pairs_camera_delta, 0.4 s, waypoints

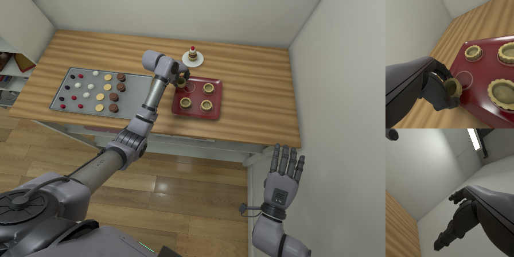R 272 104 519, 44 -57 69, -7 -79 -61, 96, tips 15 -12 123, 26 105 124, 5 106 125, -16 106 122, -40 102 103. L -59 -237 806, 0 36 93, -71 65 -26, 45, tips 15 -16 124, 23 -76 125, 5 -76 125, -12 -42 58, -27 -39 52. Base. Camera 1524, 0 -36 -93

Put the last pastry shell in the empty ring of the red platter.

R: position x=+0 y=+0 z=+0 rotation rx=-0.1 ry=-0.1 rz=+0.0 index index_x=+0 index_y=+0 index_z=+0 middle middle_x=+0 middle_y=+0 middle_z=+0 ring ring_x=+0 ring_y=+0 ring_z=+0 | L: position x=+39 y=+1 z=-1 rotation rx=+0.2 ry=+0.9 rz=+1.9 grip=-15 thumb thumb_x=+0 thumb_y=-7 thumb_z=-1 index index_x=+0 index_y=+3 index_z=+0 middle middle_x=+0 middle_y=+4 middle_z=-1 ring ring_x=+0 ring_y=+0 ring_z=+0 little little_x=+0 little_y=+0 little_z=+0 | base forward=+0 left=+0 turn_left=+0.0
